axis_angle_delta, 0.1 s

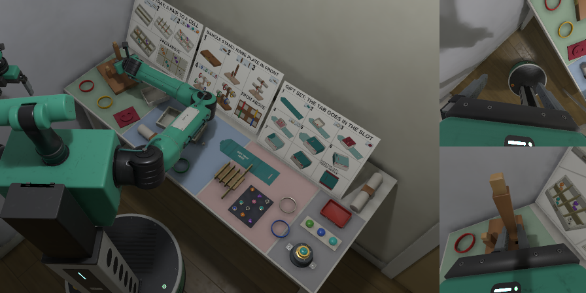R 781 3 95, 69 52 -50, 60 -80 -1, 19. L 419 300 296, 0 0 -100, 0 -100 0, 110. Base. Camera -542 -501 1456, 53 2 -85, 2 -100 -1

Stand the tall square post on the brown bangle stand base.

right position: 0.0 0.0 -0.2; rotation: 0.00 -0.99 0.15 0.2; gripper: 0.0
left position: 0.0 0.0 0.0; rotation: 0.55 -0.83 0.08 0.1
base: 0.0 0.0 0.0
